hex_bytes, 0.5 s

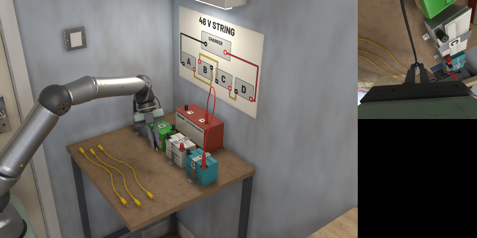R -93 810 1260, 22 86 -45, 97 -18 14, 11. Camera 1722, 0 49 87, 100 1 0

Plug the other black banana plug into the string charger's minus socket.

9757F2477815B02B7FFFF
